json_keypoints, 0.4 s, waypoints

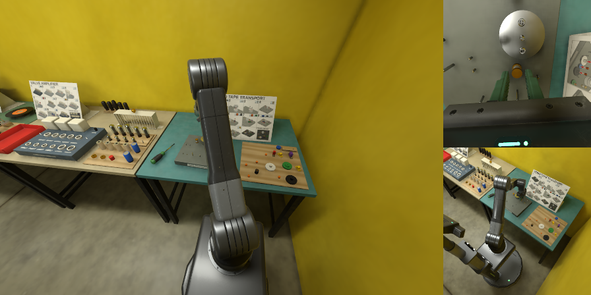R 607 156 917, 1 0 -100, 100 -2 1, 27. Base. Head 8 43. Camera -86 13 1527, 72 10 -69, 14 -99 0
{"arm": {"points": [606.2, 155.7, 1037.4, 583.7, 156.3, 917.3, 630.4, 155.3, 917.6]}, "base": [0.0, 0.0, 0.000], "head": [0.141, 0.759]}

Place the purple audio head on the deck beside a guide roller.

{"arm": {"points": [602.0, 115.0, 1057.4, 576.8, 123.3, 937.3, 628.7, 106.3, 937.6]}, "base": [0.0, -0.3, -0.001]}
